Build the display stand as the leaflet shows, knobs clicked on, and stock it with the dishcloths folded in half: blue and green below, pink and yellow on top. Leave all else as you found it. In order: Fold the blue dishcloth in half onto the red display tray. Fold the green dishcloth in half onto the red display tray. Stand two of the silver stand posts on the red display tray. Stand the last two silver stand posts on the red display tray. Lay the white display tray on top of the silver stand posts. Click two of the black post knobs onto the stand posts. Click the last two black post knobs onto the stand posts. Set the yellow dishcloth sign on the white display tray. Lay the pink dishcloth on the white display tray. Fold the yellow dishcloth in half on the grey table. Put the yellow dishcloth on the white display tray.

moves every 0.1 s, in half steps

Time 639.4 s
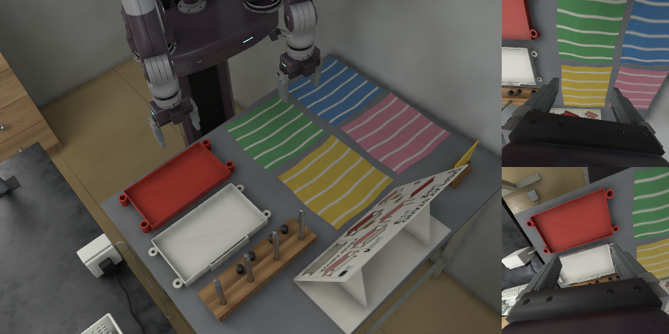C553 R432722451499600500584500555094e421605488 L514712479500600500584500554094e502606527

R499498503500500500497 L499498503500500500497
R517500515500492500500 L511502519500492500500
R544502533500480500497 L530508543500478500500
R565506548500470500500 L541512559500470500500
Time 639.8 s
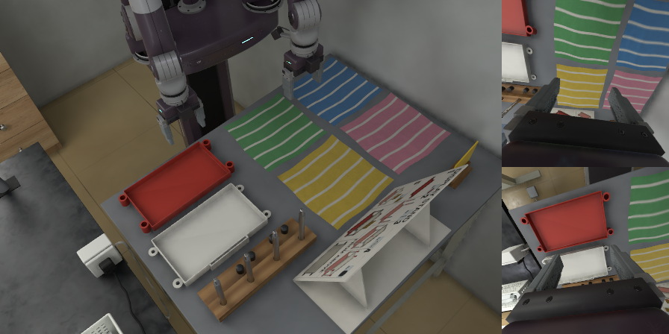C553 R438722455499600501578500562089e423605490 L517713484500600500579500562091e503605529

R571506553499466498497 L546512563500468500495
R570508552499466498500 L544514564500468500500
R567510551501468497500 L542516561500466500497
R567514551502468499500 L539518560502466499500
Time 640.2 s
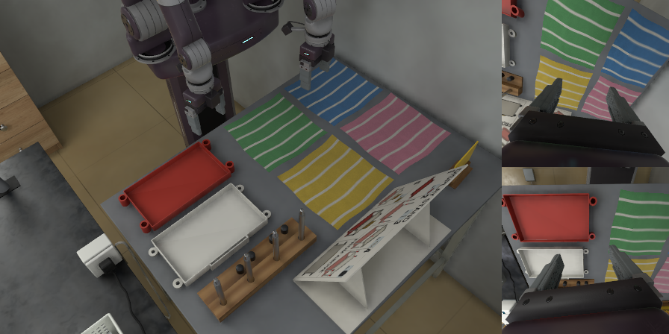C553 R452724466499600500561501579086e430606493 L527717497499600500561501579083e508604534

R566514549502468499495 L538518559501468497500
R566514549501468497500 L538520559501468497500
R565514552502466496497 L538522559502468499495
R565514552502466496500 L537522557502466499500
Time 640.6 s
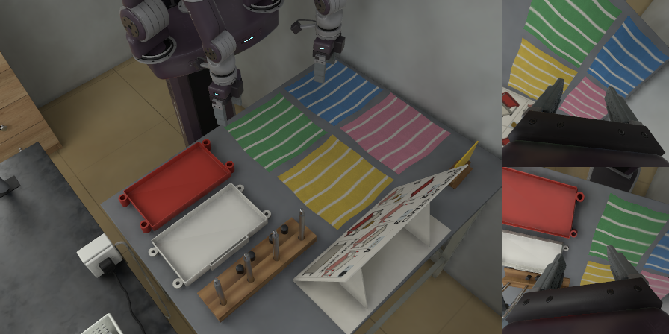C553 R466728476499600500541501591078e439608496 L535721509500600500541500591078e513605538

R564516550502468499500 L533522555500466500497
R564516550502468499500 L532522553500468500500
R562516552501466497495 L530524554502468499500
R562518552501468497500 L529526553502468499500
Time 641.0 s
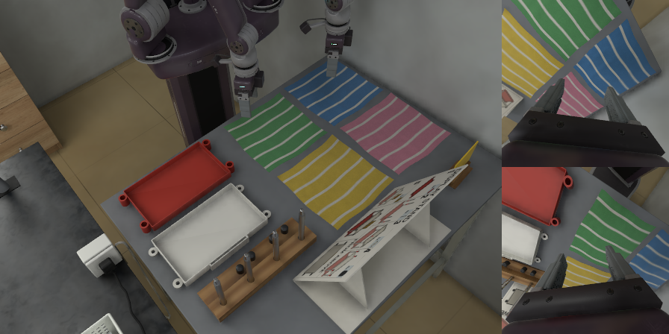C553 R480732486499600499518501598073e448612500 L542727520499600500518501598075e519607541

R561520550502470499500 L527526549501470497495
R561520550502470499500 L529528548501470497500
R560522551502470496495 L527528549502472499500
R558524552502472496500 L526530548502472499500
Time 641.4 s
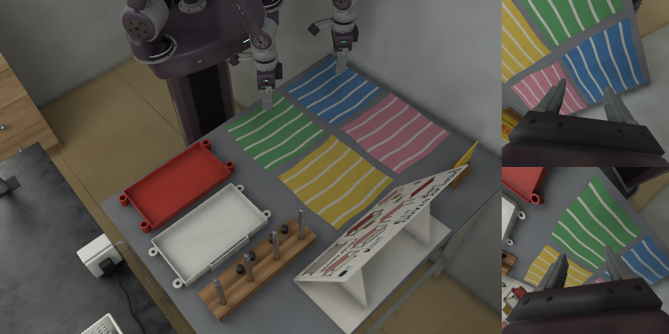C553 R493737497500600500497500600068e458617505 L549733530499600500497500600070e527610544

R558526552502472499500 L525532546502472499496
R558526552502472499500 L523534547502472499500
R558528552501470497496 L522534546502470499500
R556530553501470497500 L521536544501472497500
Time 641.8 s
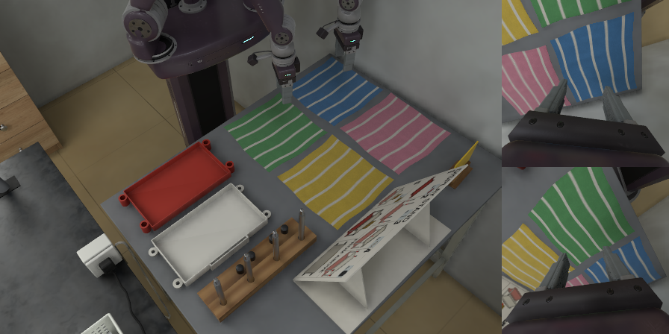C553 R506743507499600499476500597064e467624511 L554740540499600500476500597066e535616547

R555532555502470499500 L519538545501472497495
R555532555502472499500 L521538544502472499500
R554534553501472497495 L520540542500472500500
R554536553501472497500 L518540541499472498500
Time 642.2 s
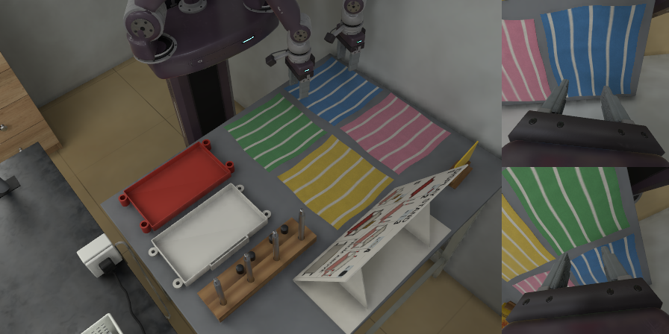C553 R517750518499600499457500590059e475634517 L559749549499600499457500590061e544623552

R552538554502472499500 L516542540501470497495
R553538556502470499500 L515544539502470499500
R552538554501470497500 L515544539502472499500
R537528540501478497500 L510532529502480499500
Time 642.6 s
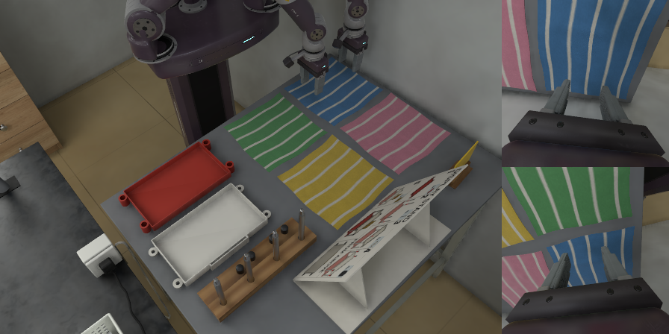C553 R529759529499600499439500579059e482646524 L562759557500600500439500579056e551632558

R516512520501490497497 L500514514
Le485508506
R497498499 Le481504504
Le478506503
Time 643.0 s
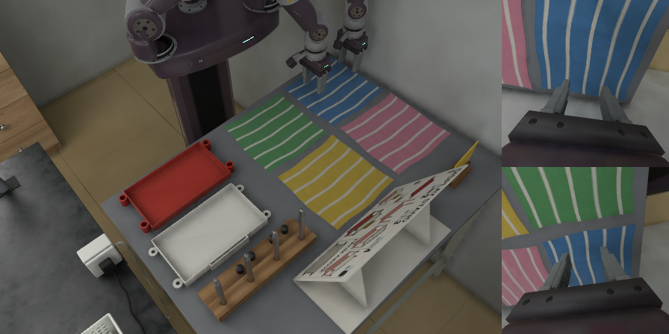C553 R530759530500600500437500578056e483649526 L562759557500600500438500578056e553633559

L498500501500500500500
Le477504506
Le477504506
Le480502502
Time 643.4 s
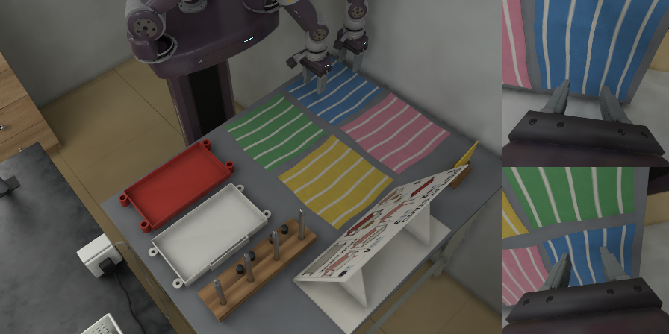C553 R530760531500600500437500578056e483649526 L562760558500600500437500578056e553634559

Le482502503
Le483502504
Le482502503
R497498499 L497496499
Le481500504
Le482502505
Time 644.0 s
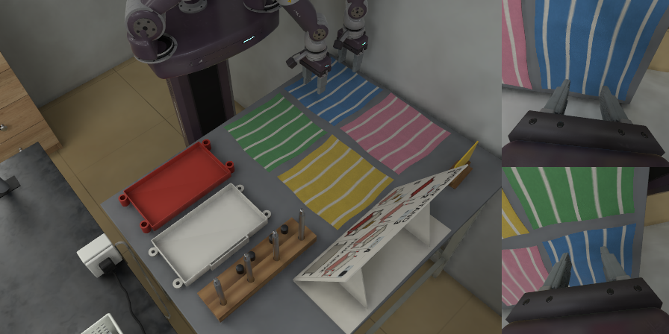C553 R530760530500600500437500578056e483649526 L562759557500600500437500578056e552633559

hold
Re501500502 Le490502502
hold
R496498501
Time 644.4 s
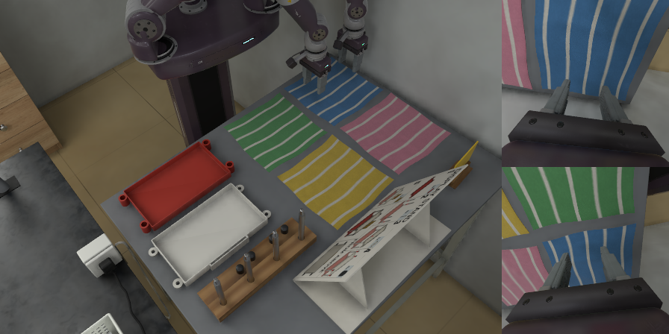C553 R530760530500600500437500578056e483649526 L562759557500600500438500578056e551634560

R498498501502500499500 L498500501
R499514503503500498500 L501514502502500496500
R502528503505500494500 L506526505505500494500
R503534505506500491500 L507534507509498492500
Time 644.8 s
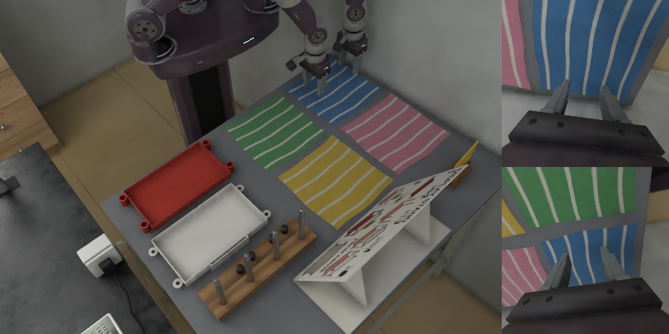C553 R530762531502600502437500578056e484651525 L563762558502600500438501578056e552636560

R503536505508500490500 L508536509510498490500
R505536504508500490500 L505536511510500490500
R502532503508498490500 L505530507509500489500
R501526504506498491500 L501526504508500490500
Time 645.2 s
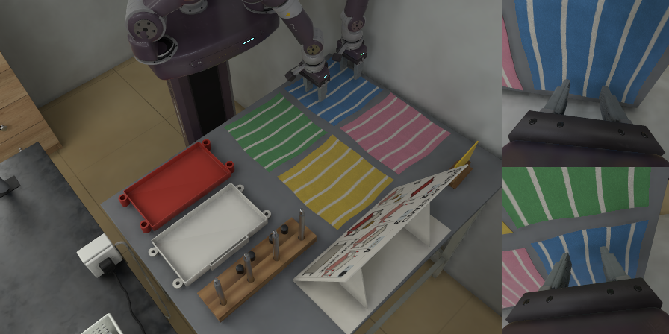C553 R532770532509599507437500577056e485656524 L565770559508599507437500578056e559644556

R499524503504500495500 L501524504504500495500
R499522503 L501522504
R502520503 L499520503
R501516504 L500516500e449520511
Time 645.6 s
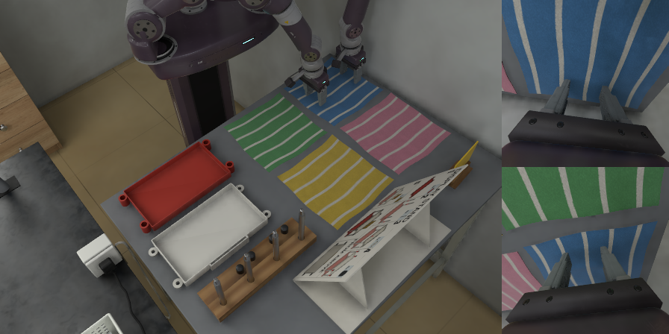C553 R532776532511599509437500577056e485660524 L566776560510599508437500577056e560649555

R499512503 L498512501e464516511
R496508501 L494506499e502510503
Le350536529
Le336538531
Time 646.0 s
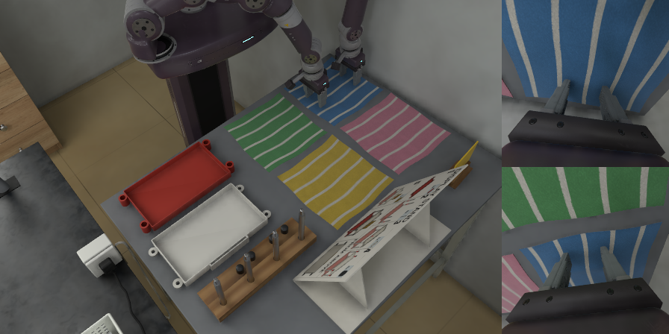C553 R532778533511599509437500577056e486662524 L566778560510599508437500577056e557652556

Le330534532
Le330532532
Le332534531
Le332534531
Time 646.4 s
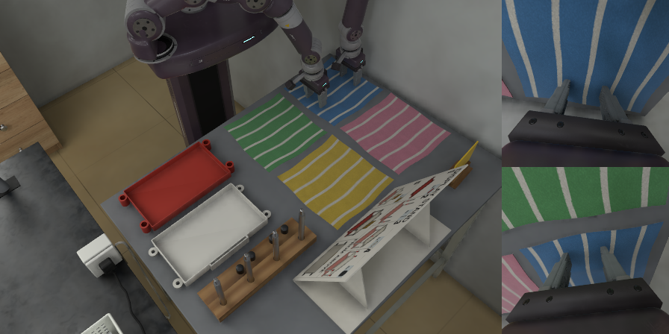C553 R532778533511599509437500577056e486662524 L566778560510599508437500578056e557652556

Le332534531
Le332534531
Le332534531
L499496503e333532533
Le333532533
Le334532534
Le334532534
Le334532534
Le334532534
Le333532533
Le334532534
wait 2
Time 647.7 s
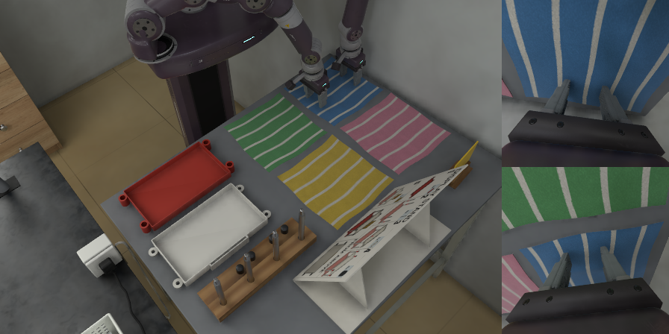C553 R532778533511599509437500577056e486662524 L566778560510599508437500578056e557652556

R497502499 L498502501
R497504499 L498506501
R498506501 L497506499
R498506501 L498508501
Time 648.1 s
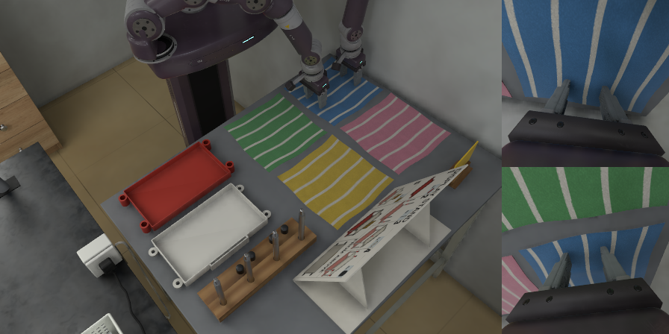C553 R532779533511599509437500577056e486663524 L566778560511599508437500578056e557652556

hold
hold
hold
R500502500 L498504501
R500504500 L498502501
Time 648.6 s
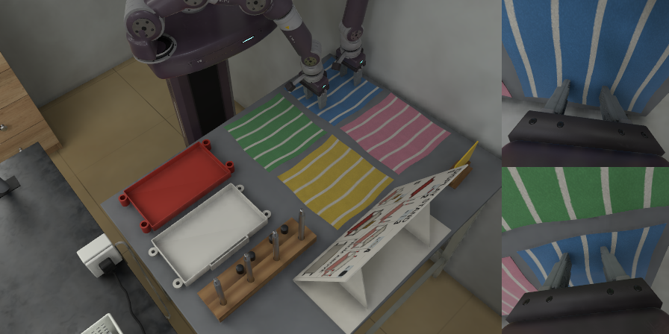C553 R532780533511599509437500577056e486664524 L566778560510599508437500578056e557652557

hold
hold
hold
R497502499
R497504499
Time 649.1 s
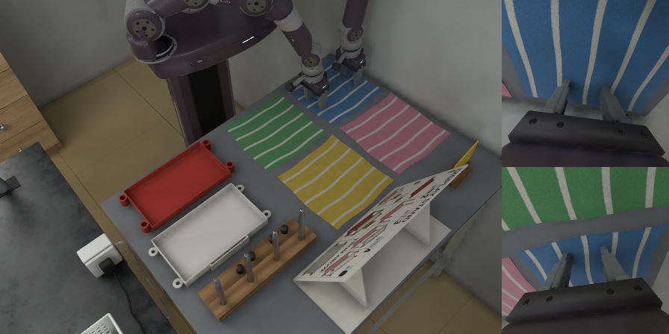C553 R532780533511599509437500577056e486665524 L566778560510599508437500578056e557652557

hold
hold
R498504501500500500490 L498502501500500500490
R497504499500500500490 L498502501500500500490
R497502499500500500494 L497502499500500500494
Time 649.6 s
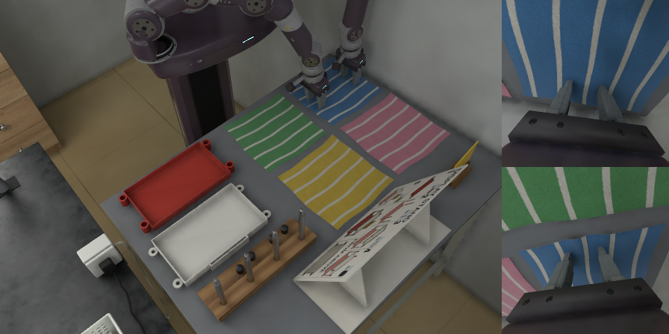C553 R532780533511599509437500577046e486665524 L566778560510599508437500578047e557652557

hold
hold
hold
R497502499500500500490 L497502499502500499490
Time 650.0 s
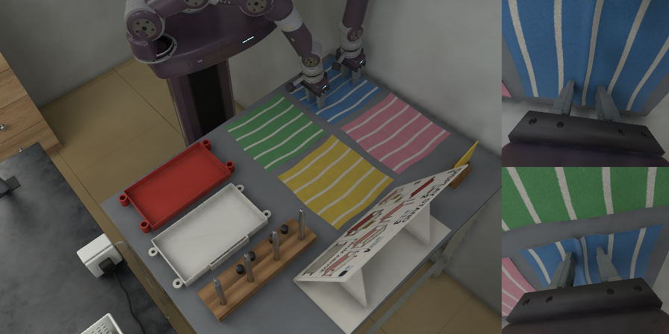C553 R532780533511599509437500577041e486665524 L566778560510599508437500578042e557652557

R497504499500500500490 L498502501500500500490
R496502501500500500496 L498502501500500500495
hold
hold
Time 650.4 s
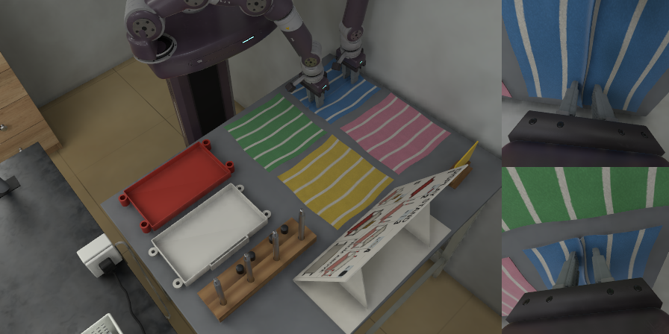C553 R532780533511599509437500578028e486665524 L566778560510599508437500578028e557652557

hold
R496502501501500502490 L497502499500500500490
R497502499501500502490 L497502499500500500490
R497502499500500500494 L498502501500500500494
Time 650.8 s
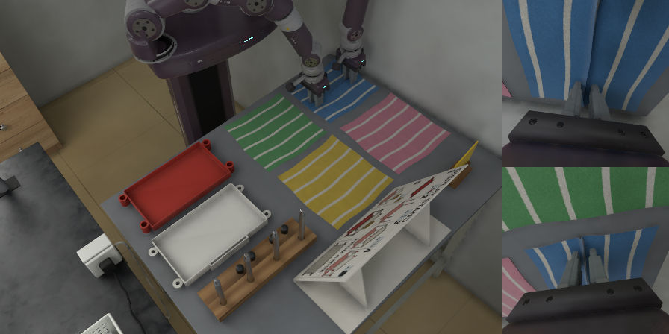C553 R532780533510599509437500578018e486665524 L566778560510599508437500578019e557652557

hold
hold
hold
R496502501500500500494 L496502501502500499493
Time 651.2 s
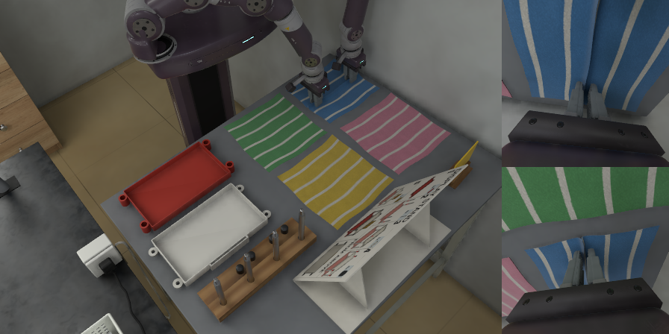C553 R532780533511599509437500578013e486665524 L566778560510599508437500578013e557652557

R496502501500500500494 L496502501502500499493
R496502501500500500495
hold
hold
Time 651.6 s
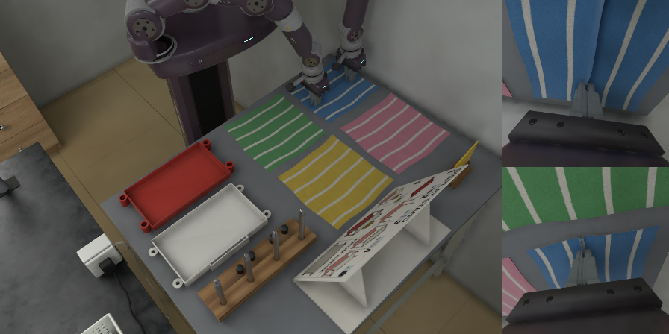C553 R532780533511599509437500578002e486665524 L567778560511599508437500578004e557652556

hold
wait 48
R496490501 L496488501
R496476501 L496474501
R496462501 L497462499500500500495
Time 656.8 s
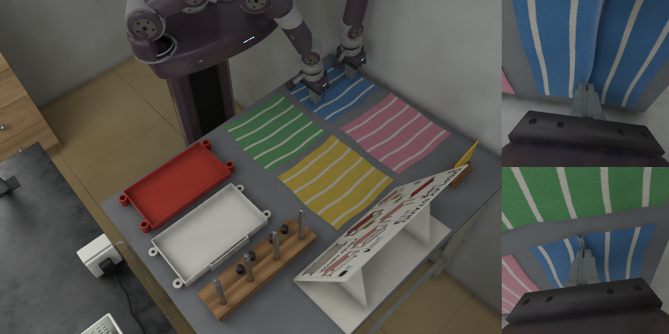C553 R532777533511599509437500578002e486663524 L566775560510599508437500578003e557650556

R494458499 L496460501
R497456499 L496458501
R497454499 L496454501
R494450499 L494450499
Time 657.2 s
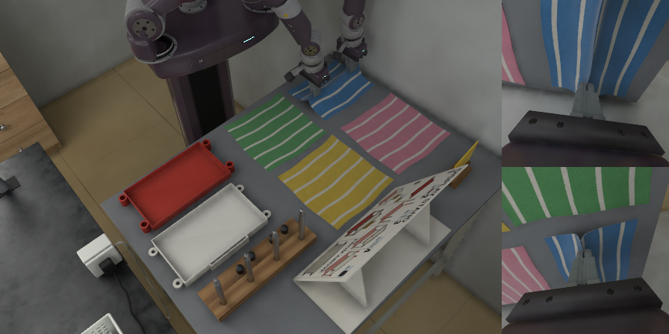C553 R532768532511599509437500578002e484655524 L566766560511599508437500578002e555641557

R492444496 L495444496
R491438494 L493440493
R490436492 L490438492
R488440489 L490440492
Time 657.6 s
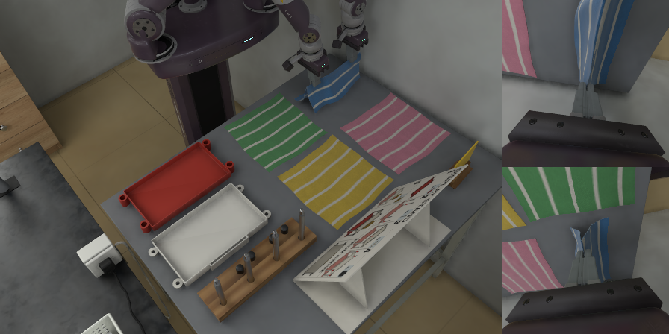C553 R531755531511599509437500578002e481644523 L565753559511599508437500578002e551629556

R486446487 L489444491
R484452484 L487450485
R480456478 L482458478
R476460468 L477462470
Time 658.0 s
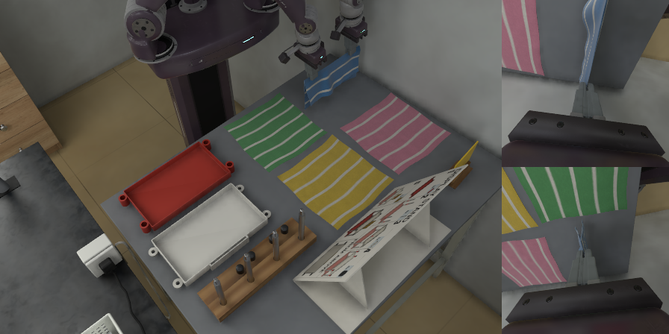C553 R528745527511599509437500578002e476634520 L562743555510599508437500578002e547618553

R471464462 L472462463
R466466455 L468466457
R462470449 L463470450
R459474444 L460474442
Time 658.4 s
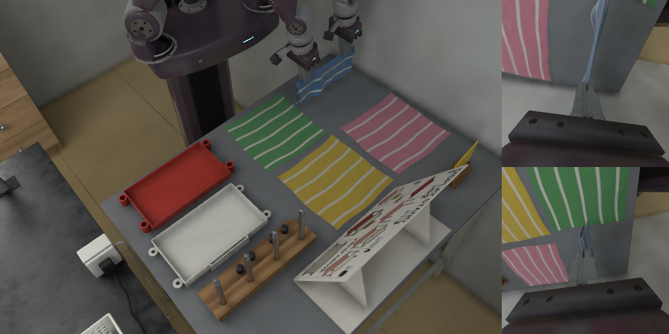C553 R521738517511599509437500578002e471627515 L555736545511599508437500578002e539611546

R459478444 L461476444
R472486463 L475486464
R486494487 L489494488
L498500501
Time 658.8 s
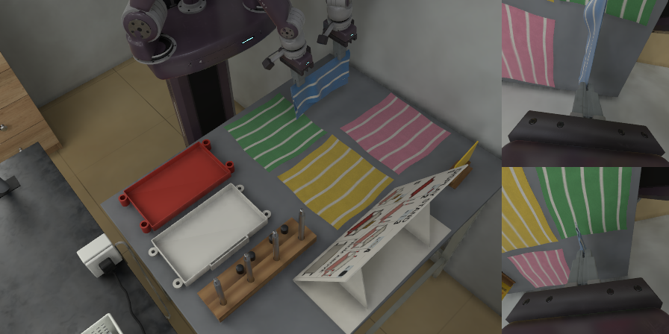C553 R516736511511599509437500578002e467623511 L550734538510599508437500578002e533609541

R499500503498500501500 L501500502500498500500
hold
R496498498
hold
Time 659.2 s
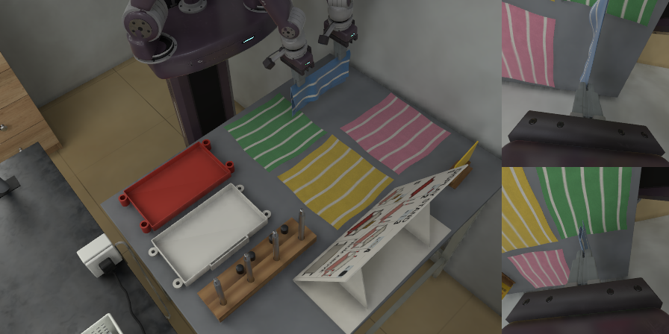C553 R517736511511599509437500578002e467623511 L551734538510599508437500577002e534609541

hold
hold
L499498503
hold
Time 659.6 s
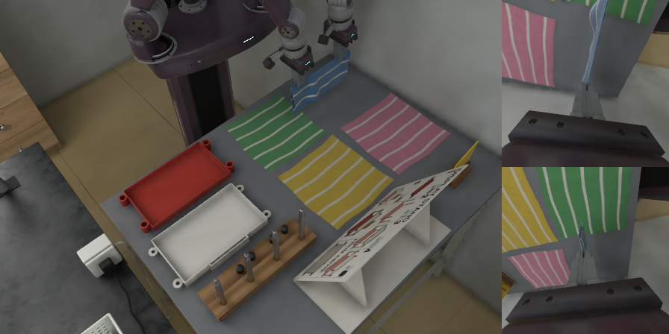C553 R517736511511599509437500578002e467623511 L551734538510599508437500577002e534609541

hold
hold
hold
hold
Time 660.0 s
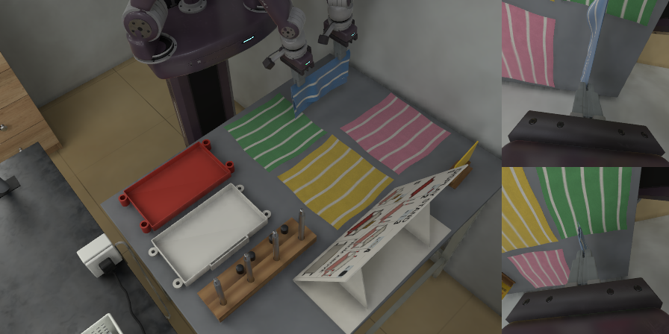C553 R517736511511599509437500578002e467623511 L551734538510599508437500577002e534609541

hold
hold
hold
hold
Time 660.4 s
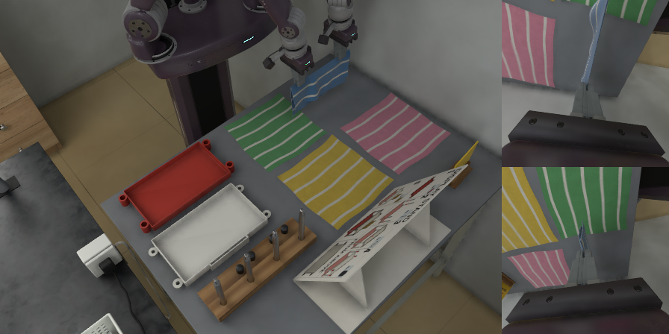C553 R517736511511599509437500578002e467623511 L551734538510599508437500577002e534609541

hold
hold
hold
hold
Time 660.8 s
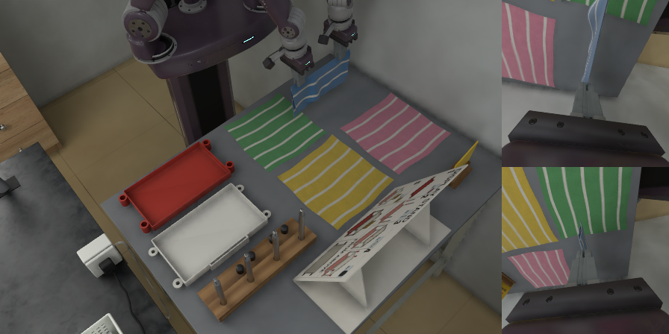C553 R517736511511599509437500578002e467623511 L551734538510599508437500577002e534609541

hold
hold
hold
hold
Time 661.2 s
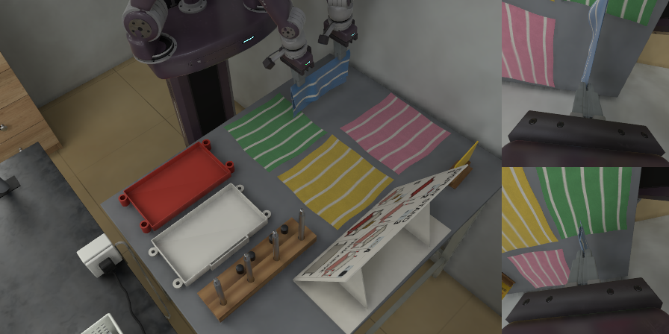C553 R517736511511599509437500578002e467623511 L551734538510599508437500577002e534609541

hold
hold
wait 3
R490500482496498505500 L489502484492500503500
R485504464493498507500 L479504466483500507500
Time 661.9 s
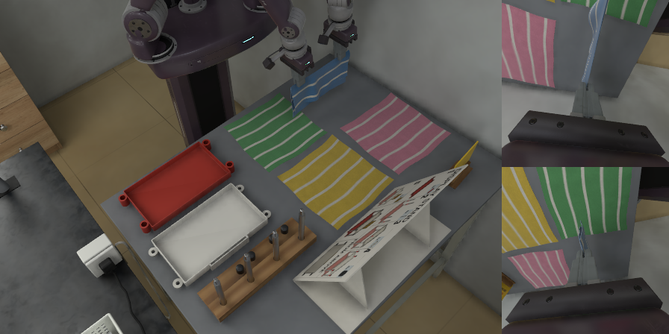C553 R516736510509599508436500577002e467623510 L550734537509599506436501577002e534609541

R483504454491500508500 L478504454478500508500
R484504453490500510500 L479504449478500508500
R486502449491498511500 L480504446477498509500
R489500449491498508500 L484502445478498508500
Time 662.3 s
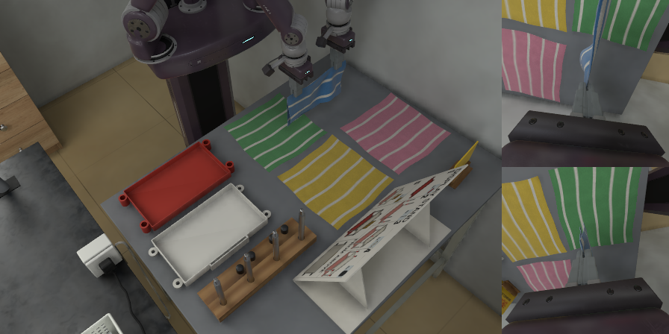C553 R513737499502600502436500577002e468625506 L546735527503600492436508576002e533610539

R493500459495500506500 L491500455489500505500
R498500470497500502500 L495498465499500503500
R501498473 L500498468504500502500
R499498474e500502486 L501496470506500501500e491504480
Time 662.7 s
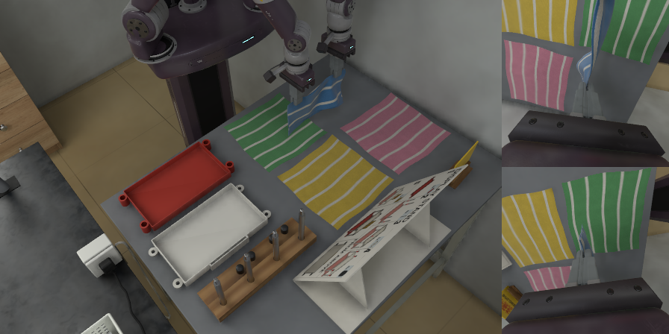C553 R513737492499600500435499576002e469625503 L545736519500599489435509576002e534611534

R501498473 L503494469506500501500
R496500466 L497494463510500500500
R495494457 L494490453516500499500
R483500454 L486498451514500500500
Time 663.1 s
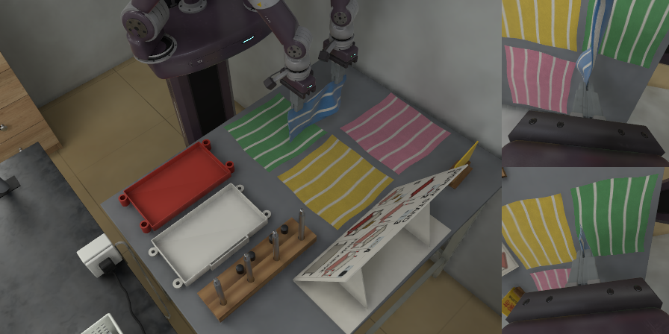C553 R513737484500600500435500576002e469627499 L544736511499600496436503577002e530612529

R466498455 L469498456
R449496458 L452496458
R438496456 L438494456499500498500
R430496451 L430494451
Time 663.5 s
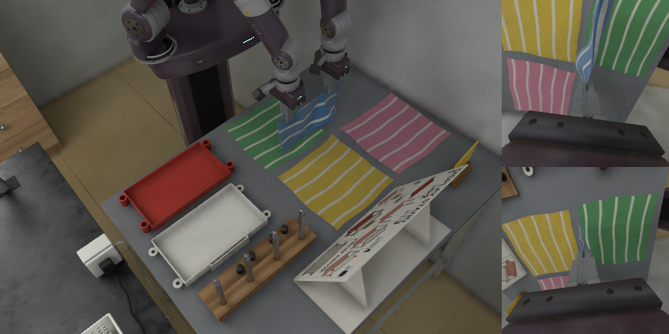C553 R504737474500600500435500576002e464624493 L536735502500600499436500577002e522613522

R424496446498500501500 L425494447
R420496444 L422494447
R417496443 L419494446
R415496444 L418496448
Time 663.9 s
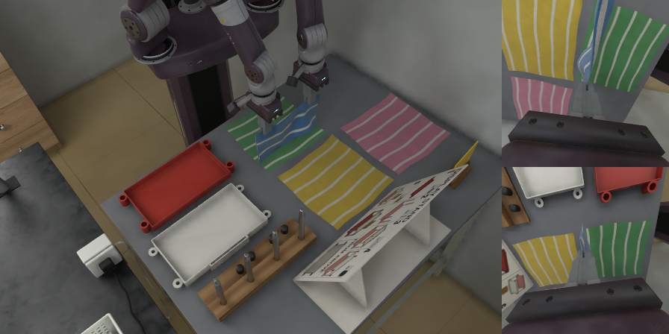C553 R488736463500600500435500576002e455620486 L520734490501600500436501577002e511613516

R416496446 L419498449
R417498450 L420498451
R418500452 L419500454
R413502455 L413500455
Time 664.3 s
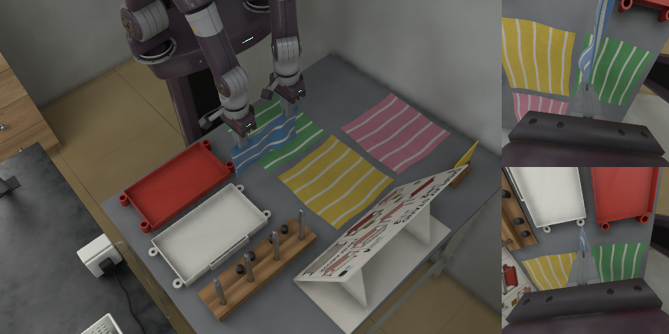C553 R470736452501600500435500576002e445619480 L503734480501600500436501577002e499615511

R409502456 L407502457
R404502457 L404504459
R403504458 L402504461
R403506462 L403506462
